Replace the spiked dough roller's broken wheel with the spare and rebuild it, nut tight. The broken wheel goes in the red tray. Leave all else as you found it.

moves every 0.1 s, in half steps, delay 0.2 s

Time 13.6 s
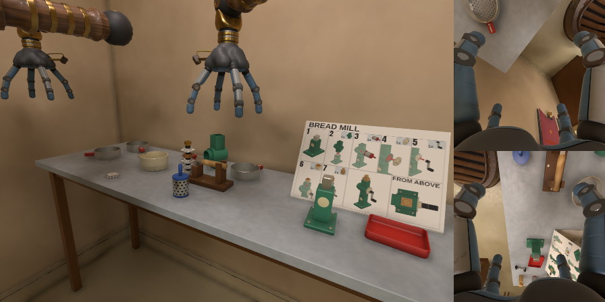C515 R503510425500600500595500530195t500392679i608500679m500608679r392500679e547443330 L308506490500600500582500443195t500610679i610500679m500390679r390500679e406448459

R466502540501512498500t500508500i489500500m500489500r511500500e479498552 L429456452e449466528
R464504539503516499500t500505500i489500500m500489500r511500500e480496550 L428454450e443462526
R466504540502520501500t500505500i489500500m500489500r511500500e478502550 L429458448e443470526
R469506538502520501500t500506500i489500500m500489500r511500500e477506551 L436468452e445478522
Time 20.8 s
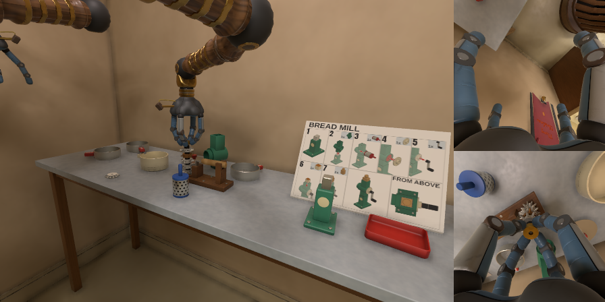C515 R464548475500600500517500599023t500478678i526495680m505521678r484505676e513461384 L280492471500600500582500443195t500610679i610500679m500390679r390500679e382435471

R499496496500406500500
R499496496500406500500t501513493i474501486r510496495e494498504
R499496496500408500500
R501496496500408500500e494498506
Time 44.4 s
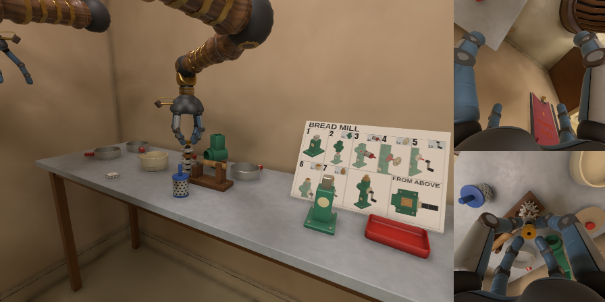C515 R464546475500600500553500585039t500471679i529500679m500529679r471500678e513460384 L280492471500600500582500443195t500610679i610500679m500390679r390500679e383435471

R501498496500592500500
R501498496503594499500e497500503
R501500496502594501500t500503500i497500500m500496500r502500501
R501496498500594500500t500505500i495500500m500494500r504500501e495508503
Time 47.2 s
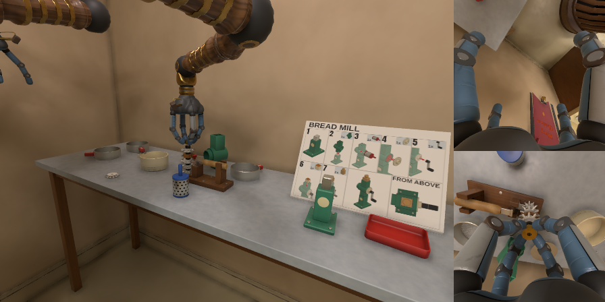C515 R464546475500600500443500582024t500478679i522499678m500521679r478500679e513460384 L280492471500600500582500443195t500610679i610500679m500390679r390500679e383435471

R499498496500408500500
R501496496500406500500e494500506
R501496496500406500500
R501496498502406501500e497500501
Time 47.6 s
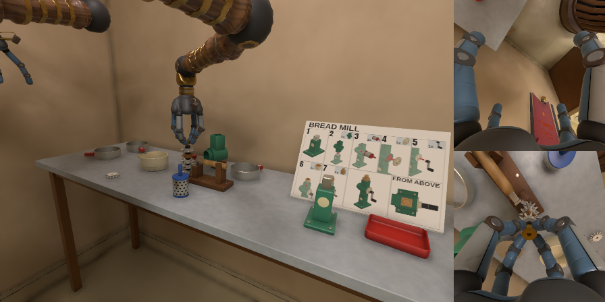C515 R464546475500600500405500532024t500478679i522499678m500521679r478500679e513460384 L280492471500600500582500443195t500610679i610500679m500390679r390500679e383435471

R501496498502406501500
R501496496500406500500e494500504
R499498496500406500500
R501496498500406500500e495504503
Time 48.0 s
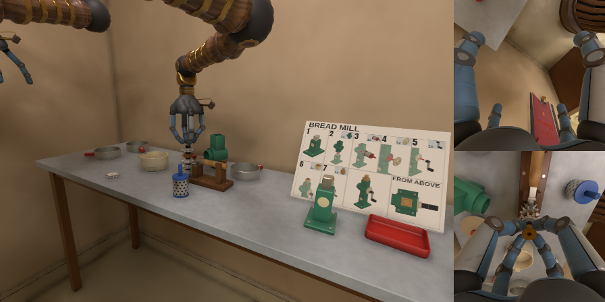C515 R464546475500600500408500461024t500478679i522499678m501521679r478500679e513459384 L280492471500600500582500443195t500610679i610500679m500390679r390500679e383435471

R501496496500408500500
R501498496500408500500i486500493m499485493r514500493e494500504
R499500496500406500500
R499496497502410501500e497498503
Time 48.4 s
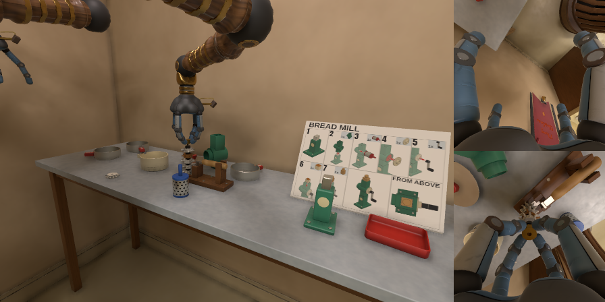C515 R464546475500600499465500406024t500478679i522499678m501521679r478500678e513459384 L280492471500600500582500443195t500610679i610500679m500390679r390500679e383434471

R501492496502444501500
R501488496500480500500
R499490496
hold
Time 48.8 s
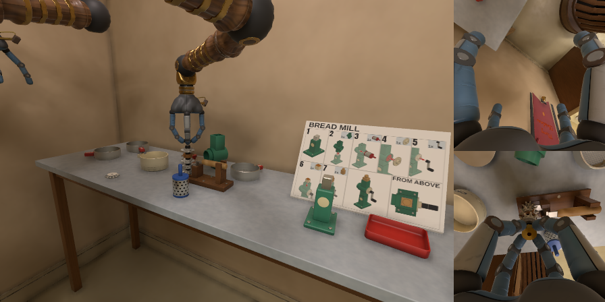C515 R464545475500600500517500401024t500478679i522499678m500521679r478500679e513458384 L280492471500600500582500443195t500610679i610500679m500390679r390500679e383435471

R501498498
hold
R501496496
R499486496
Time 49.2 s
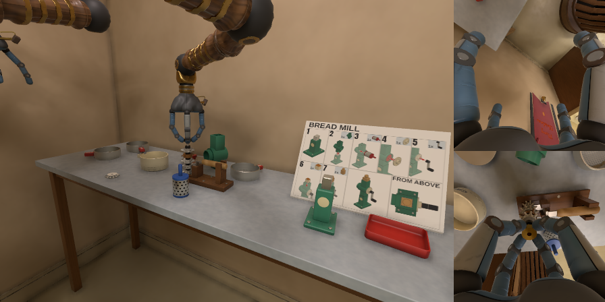C515 R464545475500600500517500402024t500478679i522499678m500521679r478500679e513458384 L280492471500600500582500443195t500610679i610500679m500390679r390500679e383435471

R497476495
R488478492
R473486487
R450502480
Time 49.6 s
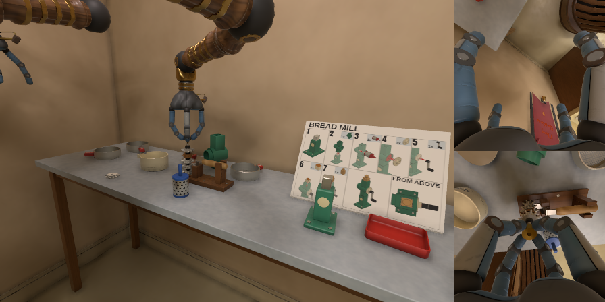C515 R464542475500600500517500401024t500478679i522499678m500521679r478500679e513457384 L280492471500600500582500443195t500610679i610500679m500390679r390500679e383435471

R431516474e481510515
R414532466e472516522
R405544463e467526523
R401556462e460536527
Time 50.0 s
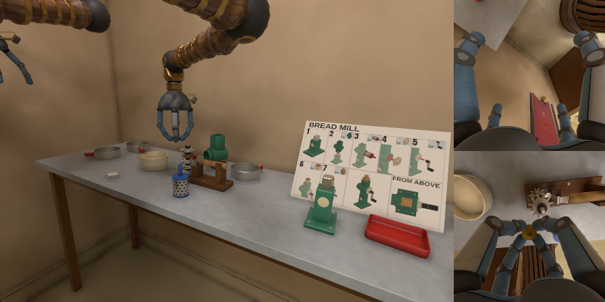C515 R451544471500600500517500401024t500478679i522499678m500521679r478500679e511457386 L280492471500600500582500443195t500610679i610500679m500390679r390500679e383435471

R405562463e455538528
R410572465e454548525
R418578467e453554523
R431582472e457552518
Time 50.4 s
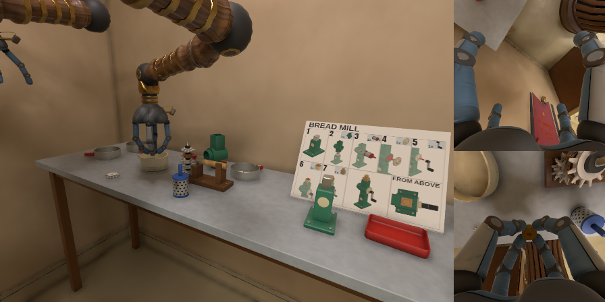C515 R429557463501600500517500401024t500478679i522499678m500521679r478500679e503463391 L280492471500600500582500443195t500610679i610500679m500390679r390500679e383435471

R449582477e460548514
R469572484
R486556491
R495538496
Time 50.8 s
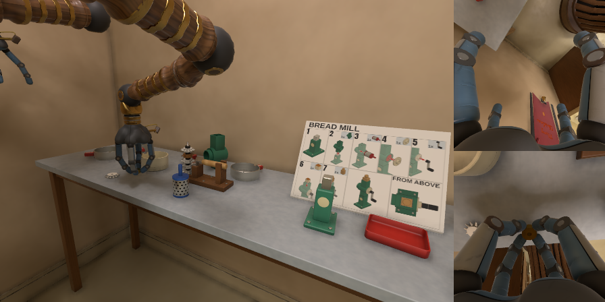C515 R416574458501600499517499401024t500478679i522499678m500521679r478500679e494474395 L280492471500600500582500443195t500610679i610500679m500390679r390500679e383435471

R499526496t500509496i489500494m500488494r511501495
R501512496t500503498i496500498m500495498r504500498
Rt500499500i501500500m500501500r499500500
Rt500499500i501500500m500501500
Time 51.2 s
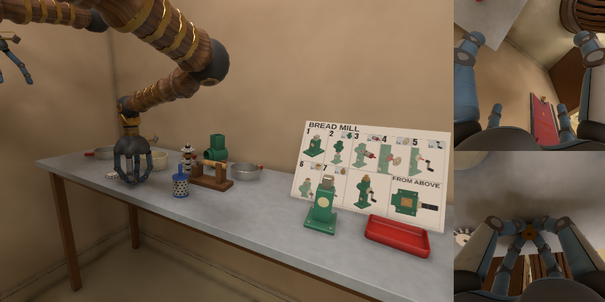C515 R414584458500600499517499401024t500478679i522499678m500521679r478500679e491480395 L280492471500600500582500443195t500610679i610500679m500390679r390500679e383435470

Rt500498500i502500500m500502500r498500500
R501498498t500498500i502500500m500502500
Rt500495500i505500500m500506500r495500500
Rt500494500i506500500m500509500r494500500
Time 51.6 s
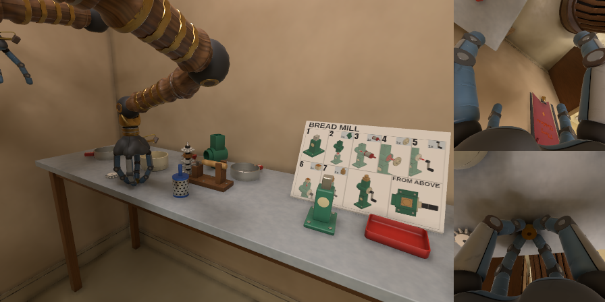C515 R414584458500600500517500401028t500476679i524499679m500523679r476500679e491481395 L280492471500600500582500443195t500610679i610500679m500390679r390500679e383435471

Rm500506500
hold
Ri502501500
hold
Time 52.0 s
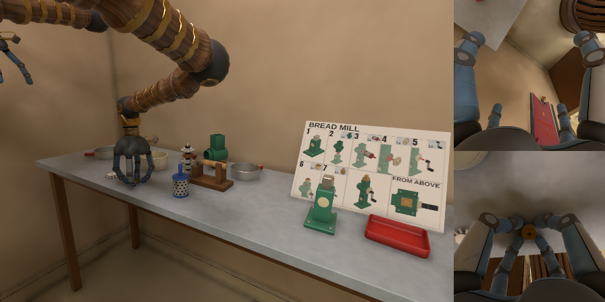C515 R414584458500600500517500401042t500469679i530499679m500531679r470500679e491481395 L280492471500600500582500443195t500610679i610500679m500390679r390500679e383435471

hold
R501484496
R501466498t500498500i502500500m500502500r497500500
R504444499t500492500i508500500m500508500r492500500e510468503
R512424502500502500500t500491500i509500500m500509500r491500500e516456501
R529410507500504500500e527454494
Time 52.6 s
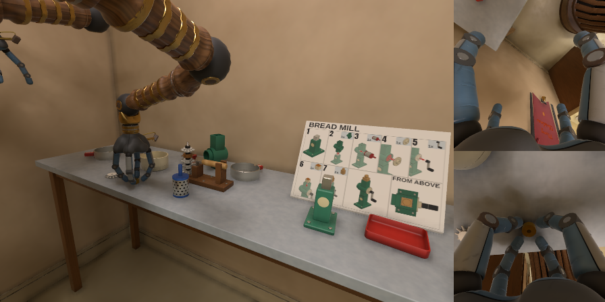C515 R414581458500600500517500401042t500469679i531500679m500531679r469500679e492479395 L280492471500600500582500443195t500610679i610500679m500390679r390500679e383435471

R550404516500506500500e533452490
R565410521500508500500e539450483
R576418524500508500500e535454484
R586428528498508499500e536466478
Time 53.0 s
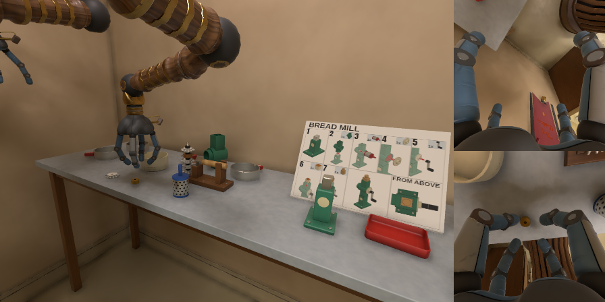C515 R420562460500600501514501401060t500460679i539500679m500539679r461500679e498468394 L280492471500600500582500443195t500610679i610500679m500390679r390500679e383435471

R591436529498508499500e531468481
R597446531500508500500e530476480
R599454532500508500500e528480479
R593472530500506500500e519490485
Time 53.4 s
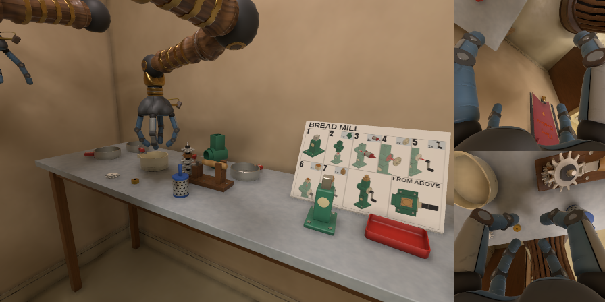C515 R439546466500600500508500400060t500460679i540500679m500540679r460500679e507459389 L280492471500600500582500443195t500610679i610500679m500390679r390500679e383435471

R582490526500506500500e511500491
R560508517
R535530509501502498500
R514548502
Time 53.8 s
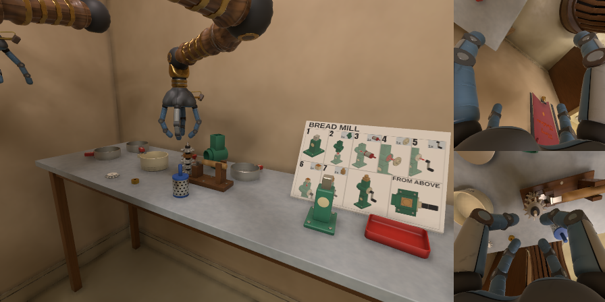C515 R460539473499600500503500400060t500460679i540500679m500540679r460500679e513455384 L280492471500600500582500443195t500610679i610500679m500390679r390500679e383435471

R503554499
R499548496e492526504
R499532496t500503500i497500500m500496500r504500500
R499516496t500505500i495500500m500494500r506500500
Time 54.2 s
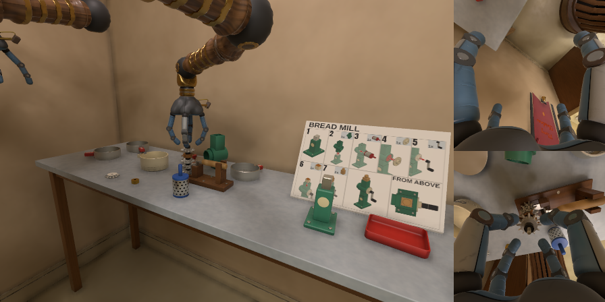C515 R464549475500600499502499400060t500460679i540500679m500540679r460500679e513461384 L280492471500600500582500443195t500610679i610500679m500390679r390500679e383435471

Rt500505500m500494500
Rt500505500i495500500m500493499r506500499
Rt500505500i495500500m500493499r506500499
Rt500502500i495500500m500497500r506500500
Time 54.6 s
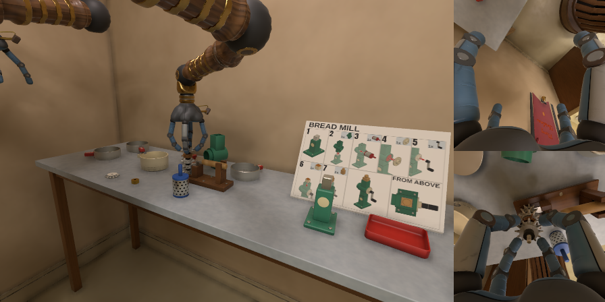C515 R464554475500600500502500400051t500464679i536500679m500535680r465500679e512463384 L280492471500600500582500443195t500610679i610500679m500390679r390500679e383435471

Ri498500499m500498499r502500499
Rt500505497i494500497m500492496r506500497
Rt500506497i493500496m500491495r507500496
Rt500506498i493500497m500491497r508500497
Rt500505498i493500497m500492497r508500497
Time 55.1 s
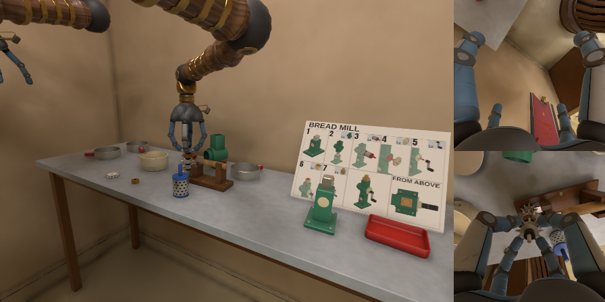C515 R464554475500600500502500400045t500467679i533500679m500532679r468500679e513463384 L280492471500600500582500443195t500610679i610500679m500390679r390500679e383435471

Rt500505498i493500498m500492497r508500497
Rt500505498i493500498m500492497r508500497
R501500498t500505498i492501497m500491496r508501496
R501488496t500506498i491501496m500490496r509501496
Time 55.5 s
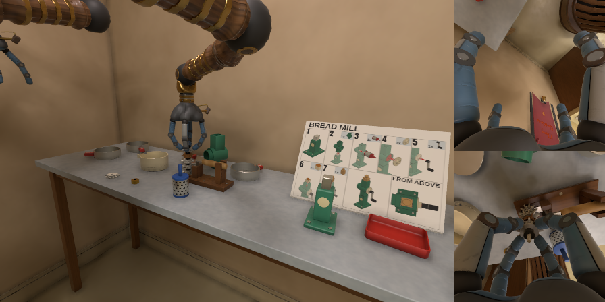C515 R464553475500600500502500400036t500471677i528499677m500527677r472499677e513463384 L280492471500600500582500443195t500610679i610500679m500390679r390500679e383435471

R501474496r510501496
R501460498i490501496
R499452496m500489496e496476505
R497448495m500489495r511501495e496472505
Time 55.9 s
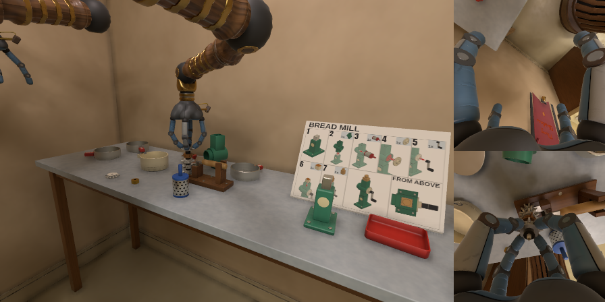C515 R464551475500600500502500400035t500473677i528499677m500527677r473499677e513462384 L280492471500600500582500443195t500610679i610500679m500390679r390500679e383435471

R494450492e499478502
R483470482500498500500t500506498i489501495e499486502
R471488472500494500500
R455512458500490500500
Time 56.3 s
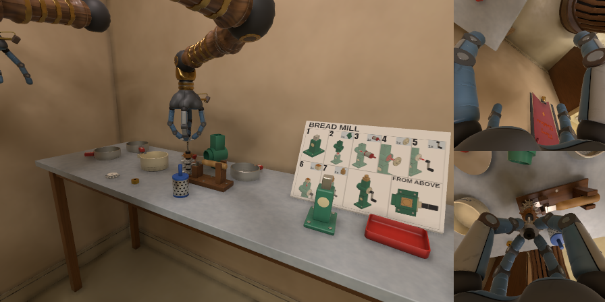C515 R463541474500600500502500400034t500473677i528499677m500526678r473499677e514456383 L280492471500600500582500443195t500610679i610500679m500390679r390500679e383435471

R445536449500490500500
R438562444497490501500e492536504
R437578446499488502500e487544508
R444590451500488500500e485550508
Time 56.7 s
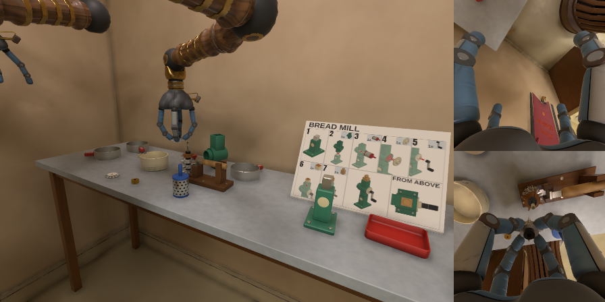C515 R454543466500600500508500400034t500473678i528499677m500526678r473499677e515457382 L280492471500600500582500443195t500610679i610500679m500390679r390500679e383435471

R453600456500490500500e483558507
R464596467500490500500e481556507
R476590477499490502500e482552505
R488572486501494503500
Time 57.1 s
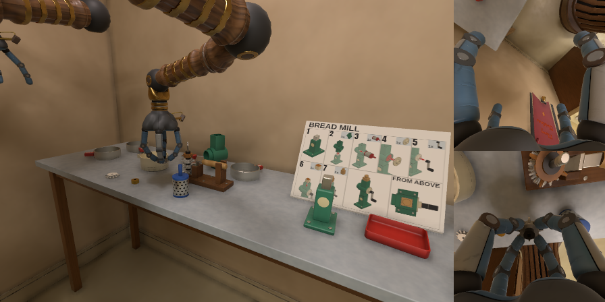C515 R441563456501600500516500401034t500473678i528499677m500526678r473499677e512467384 L280492471500600500582500443195t500610679i610500679m500390679r390500679e383435471

R496554492502496501500
R499538496
R501524496t500505498i491502496m500491496r508501497
R499510496t500502499i497501499m500497499r503500499
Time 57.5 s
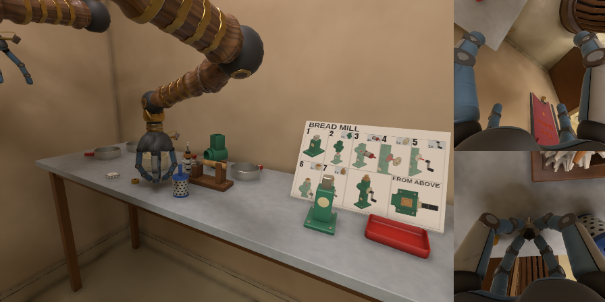C515 R438580453500600500522500402034t500473678i528499677m500526678r473499677e509477384 L280492471500600500582500443195t500610679i610500679m500390679r390500679e383435471

Rt500499500i501500500m500501500r499500500
Rt500498500i502500500r498500500
Rt500498500i502500500m500502500r497500500
Rt500497500i503500500m500503500r497500500
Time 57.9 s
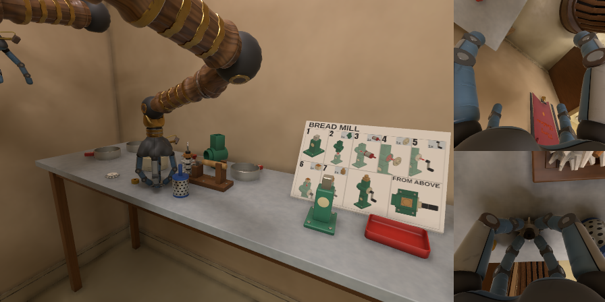C515 R438583453500600500522500402036t500472678i528499677m500527678r473500678e509479384 L280492471500600500582500443195t500610679i610500679m500390679r390500679e383435471

Rt500493500i506500500m500508500r494500500
Rt500491501i507500501m500512501r492500501
Ri507500501m500509501r493500501
Rr495500501
hold
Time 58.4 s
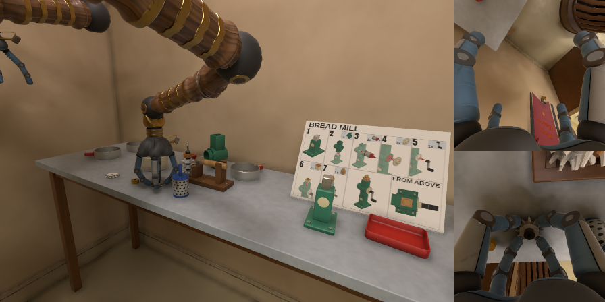C515 R438584453500600500522500402053t500464678i535499678m500536678r465500678e509479384 L280492471500600500582500443195t500610679i610500679m500390679r390500679e383435471

hold
R501484498
R501466498
R501444498
R501428496e507460504
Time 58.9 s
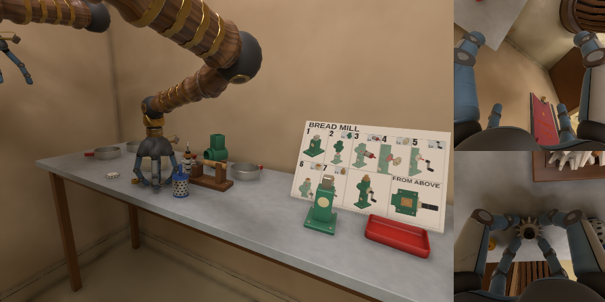C515 R438582453500600500522500402058t500462679i538499678m500539678r462500679e509478384 L280492471500600500582500443195t500610679i610500679m500390679r390500679e383435471

R501420498e507454504
R501424496e505460504
R501440498e503468503
R501460498
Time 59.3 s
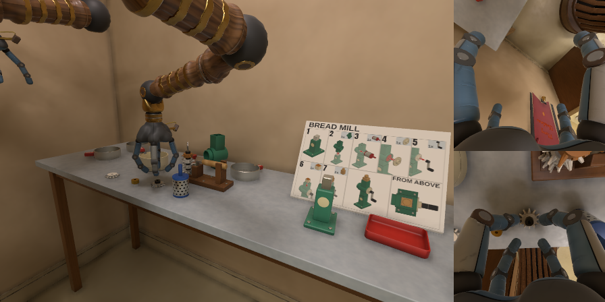C515 R438570453500600500522500402058t500462679i538499678m500539678r462500679e511470384 L280492471500600500582500443195t500610679i610500679m500390679r390500679e383435471

R501480498
hold
hold
R499498496
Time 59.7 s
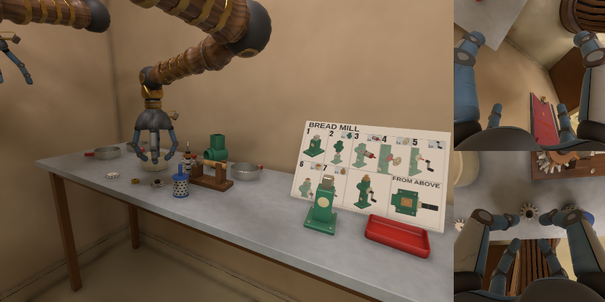C515 R438558453500600500522500402058t500462679i538499678m500539678r462500679e513464384 L280492471500600500582500443195t500610679i610500679m500390679r390500679e383435471

R499498496t500499500i501501501r498500501
Rt500489504i515501504m500510504r484500504
Rt500467507i549500506m500533507r451500506
Rt500443503i581500494m500556503r419500494
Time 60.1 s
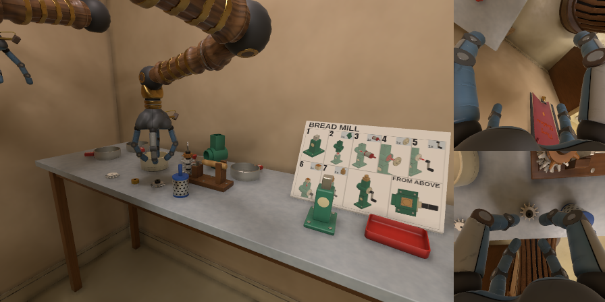C515 R438558453500600500522500402058t500461679i538500679m500539678r462500679e513464384 L280492471500600500582500443195t500610679i610500679m500390679r390500679e383435471

Rt500442497i588500478m500560497r413500478
Rt500462494i562500475r439500475
Rt500482495
Ri513500490m500507497r487500490
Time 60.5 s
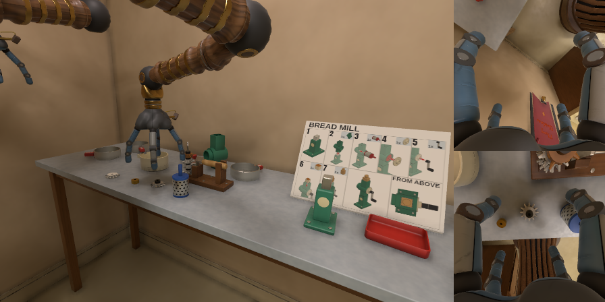C515 R438559453500600500522500402140t500418685i597500683m500578685r403500683e513465384 L280492471500600500582500443195t500610679i610500679m500390679r390500679e383435471

Rt500497499i506500495r493500494
Rt500499499
R503498499t500507500m500498500
R508496502t500514500m500492500
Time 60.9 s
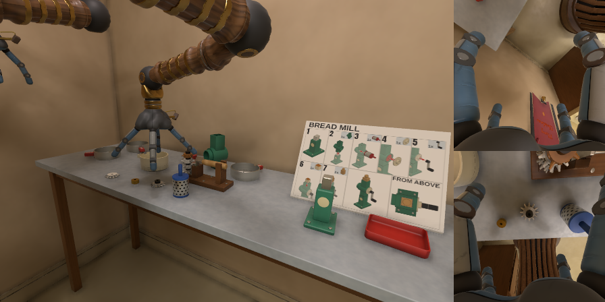C515 R438559453500600500522500402195t500390679i645500659m500609679r356500659e513465384 L280492471500600500582500443195t500610679i610500679m500390679r390500679e383435471

R514492509m500488500
R517488512t500509500m500489500
R517488512500502500500t500505500m500489500
R519488512500504500500t500504500m500489500
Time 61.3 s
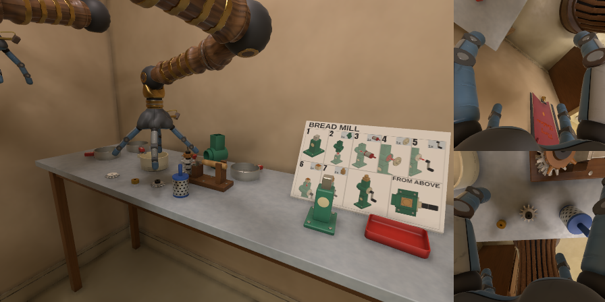C515 R439558455500600500522500402180t500402679i646500658m500601679r354500657e513464384 L280492471500600500582500443195t500610679i610500679m500390679r390500679e383435471

R519488512500504500500t500504500m500489500
R517486512500504500500t500506500m500489500
R517486512500504500500t500507500m500489500
R517488512503506499500t500508500m500489500
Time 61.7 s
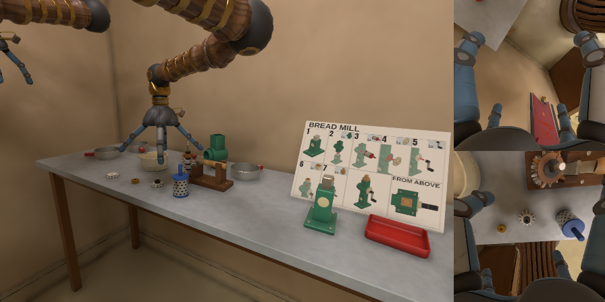C515 R443556458500600500520500402162t500408679i646500658m500589679r354500657e513464383 L280492471500600500582500443195t500610679i610500679m500390679r390500679e383435471

R518488510503506499500t500508500m500489500
R519486512500506500500t500508500m500489500e497492503
R519486512t500508500m500488500e497490503
R517486512500504500500t500508500m500488500
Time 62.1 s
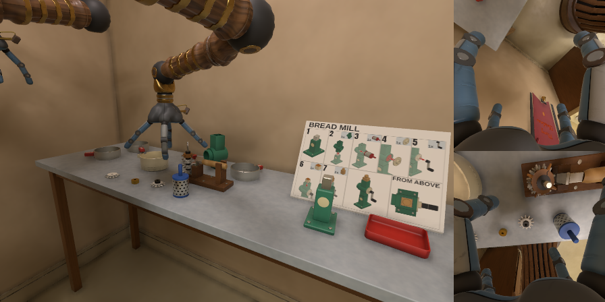C515 R447553461500600500516500401138t500417679i646500658m500575679r354500657e514462383 L280492471500600500582500443195t500610679i610500679m500390679r390500679e383435471

R517486512500506500500t500508500m500488500
R517486512500506500500t500508500m500488500
R518486510502506501500t500511500m500487500
R519486512503506499500t500512500m500487499
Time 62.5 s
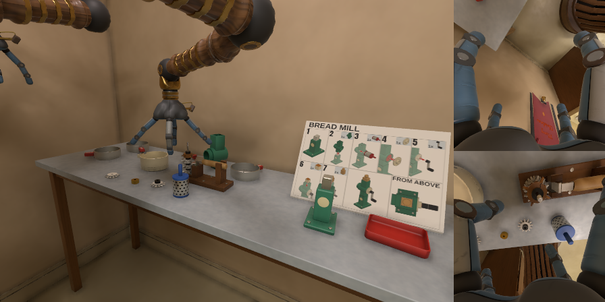C515 R451550465500600500512500401115t500427679i646500658m500561679r354500657e514460383 L280492471500600500582500443195t500610679i610500679m500390679r390500679e383435471

R519486512501506498500t500512500m500487494
R517488512500504500500t500513500m500487489
R517488512500504500500t500513499m500489487
R518488510500506500500t500513495m500489489
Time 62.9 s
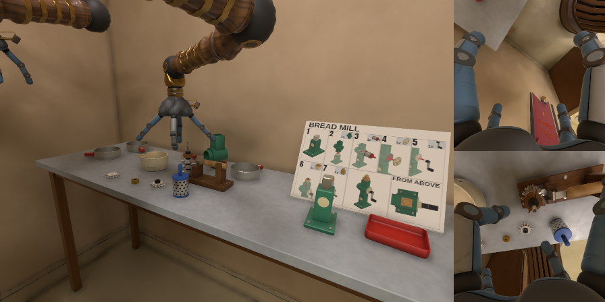C515 R455547468500600500508500400086t500441679i646500658m500546678r354500657e514459383 L280492471500600500582500443195t500610679i610500679m500390679r390500679e383435471

R517488512t500513490m500489494e494492506
R519488512500504500500t500511488m500489497
R519490512t500512488m500494499
R519496512502502501500t500511493m500495500
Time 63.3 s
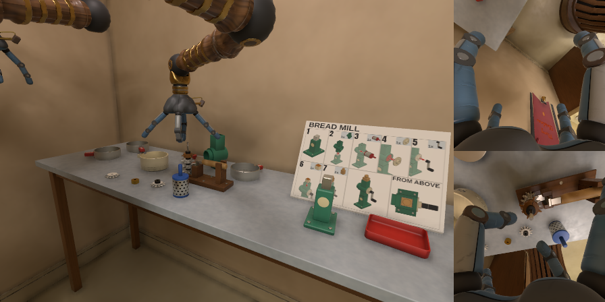C515 R459545471500600500504500400055t500458674i646500658m500532664r354500657e514458383 L280492471500600500582500443195t500610679i610500679m500390679r390500679e383435471

R517504512502502501500m500497500
R513512506t500505499
R504520501t500504500
R501524498t500504500
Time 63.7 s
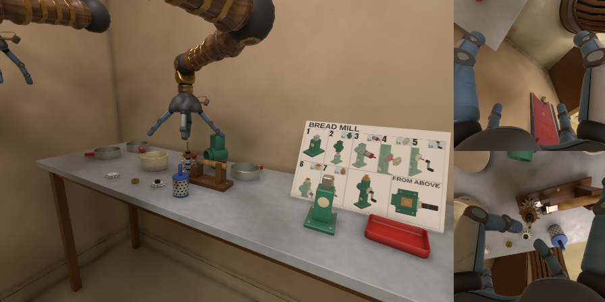C515 R464545475500600500502500400033t500471663i646500658m500524663r354500657e514458384 L280492471500600500582500443195t500610679i610500679m500390679r390500679e383435471

R501524498t500497499m500499499
R501524496t500498498i498500502m500496497r503500503
R499524496t500502500i500500499m499500500r500501500e492510506
R499528496m500501501
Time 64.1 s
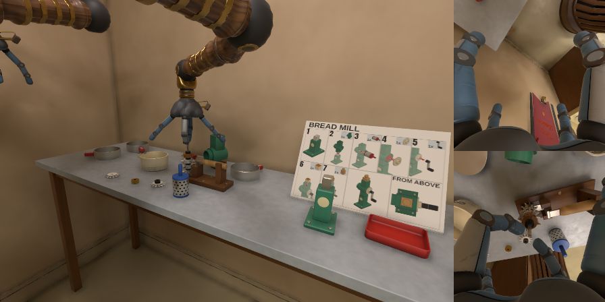C515 R464549475500600500502500400028t500475663i646500658m500523663r354500657e513462384 L280492471500600500582500443195t500610679i610500679m500390679r390500679e383435471

R501530498t500504501r499500499
R501532496i505500496
R501530496i505500496
R501518496
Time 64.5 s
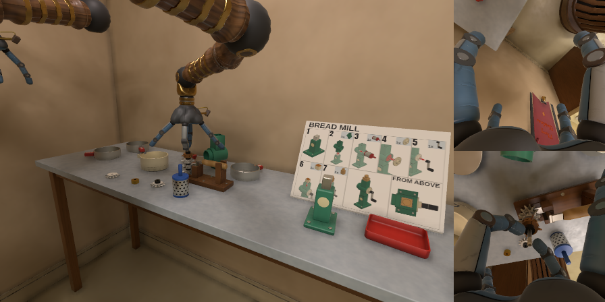C515 R464557475500600500502500400026t500477663i641500662m500523663r355500658e512465384 L280492471500600500582500443195t500610679i610500679m500390679r390500679e383435471

hold
hold
Rt500504500m500496500
hold
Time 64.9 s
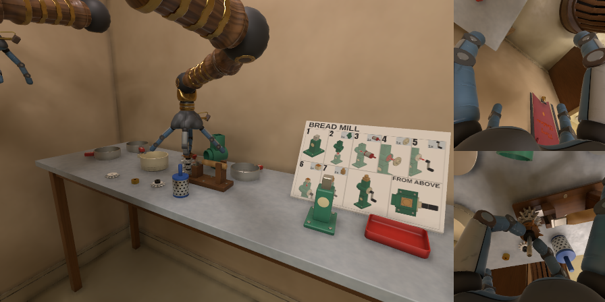C515 R464561475500600500502500400025t500477662i645500658m500522662r354500658e512467384 L280492471500600500582500443195t500610679i610500679m500390679r390500679e383435471

Rt500504500m500495500
Rt500504500m500496500
Rt500500499i499500500m500499499
Rt500502498i496500503m500496497r505500505
